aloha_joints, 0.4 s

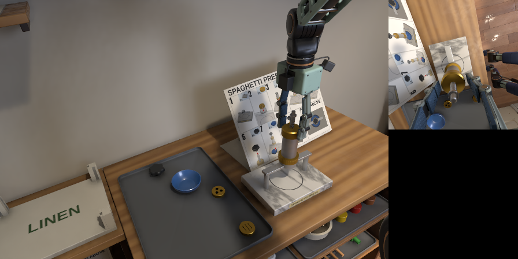R joints 30 27 4 99 -2 54 -116, 474 -219 230, -1 1 -100, -100 -1 1, 64. Torso joints 411. Base. Camera 1 288 679, 76 -33 -55, -46 -88 -10
[0.516, 0.480, 0.067, 1.724, -0.026, 0.950, -2.022, 0.47, 0.411, 0.000, 0.000, 0.000]

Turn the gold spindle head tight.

[0.517, 0.478, 0.067, 1.727, -0.025, 0.947, -2.024, 0.33, 0.411, 0.000, 0.000, 0.001]
